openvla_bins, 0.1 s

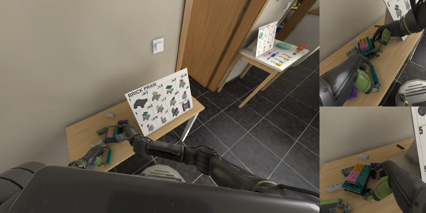R -243 172 659, -73 42 54, -2 -81 59, 52, tips 16 1 125, 16 92 126, 7 44 67, -10 42 60, -22 41 54. L -285 277 591, 34 54 77, 6 80 -59, 38, tips 15 -10 124, 15 -83 125, 6 -44 63, -10 -42 57, -22 -41 51. Base. Camera 1424, 0 -59 -80

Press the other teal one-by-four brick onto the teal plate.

128 128 128 128 128 128 98 129 129 128 128 128 128 128 128 128 128 128 128 128 128 128 128 127 127 128 128 128 61 128 128 128 128 128 128 128 128 128 128 128 128 128 127 128 128 128 128
